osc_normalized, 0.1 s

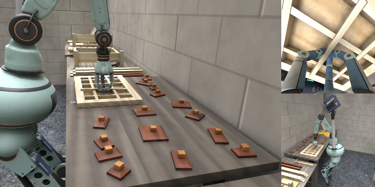R 292 51 28, 2 4 -100, 1 -100 -4, 7, tips 0 -16 145, 5 8 142, -5 8 142. Base. Camera 128 -1072 388, 29 90 -32, 96 -29 4

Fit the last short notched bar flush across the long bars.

[-0.002, -0.003, -0.012, 0.000, 0.000, 0.000, 0.94, 0.000, 0.000, 0.000, 0.000, 0.000, 0.000, 0.000, 0.000, 0.000, 0.000, 0.000, 0.000]
